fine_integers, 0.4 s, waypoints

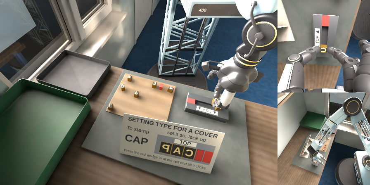R 614 -85 97, 1 0 -100, -94 34 -1, 17, tips 0 -22 176, 30 105 170, 0 19 178, -30 106 170. Camera 928 -388 568, -59 3 -81, 3 100 1
61437,-8497,9655,-17993,25640,-184,1721,0,-2199,17569,3034,10526,17047,0,1852,17784,-3034,10556,17018

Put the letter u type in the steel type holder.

61491,-8258,9321,-18013,25753,92,264,0,-1912,17480,3034,10529,17043,0,1373,17647,-3034,10649,16994
